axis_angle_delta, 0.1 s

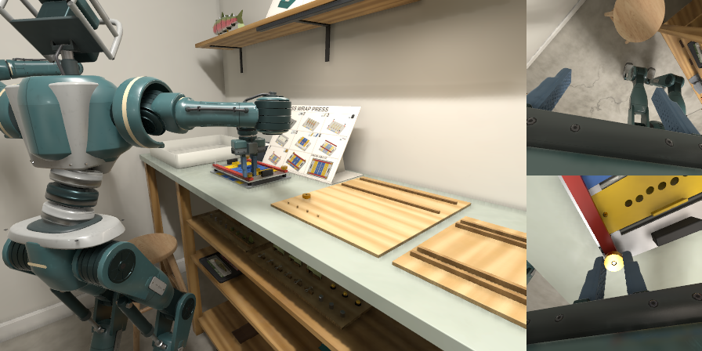R 327 -379 54, -1 0 -100, 66 -75 -1, 24. L 364 370 236, 0 0 -100, 0 -100 0, 110. Base. Camera -602 -726 327, 92 29 -28, 29 -96 -3

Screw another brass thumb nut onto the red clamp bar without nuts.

right position: 0.1 0.1 0.0; rotation: 0.00 -0.02 -1.00 28.0; gripper: 1.2
left position: 0.0 0.0 0.0
base: 0.0 0.0 0.0
